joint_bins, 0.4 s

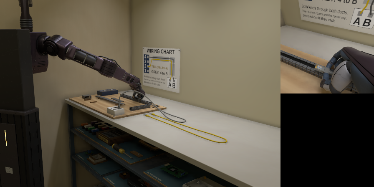R joints 22 66 -38 67 98 -22 19, 517 -462 882, 30 47 -83, 84 -54 0, 3, tips 13 27 90, 16 47 91, 6 38 53, -8 36 47, -18 35 42. Torso joints 737. Base. Camera -1215 -1110 1287, 92 33 -20, 34 -94 0

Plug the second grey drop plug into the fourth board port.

132 123 125 129 122 134 141 0 128 128 128 128 128 128 128 128 128 128 128 128 128 128 128 128 128 128 128
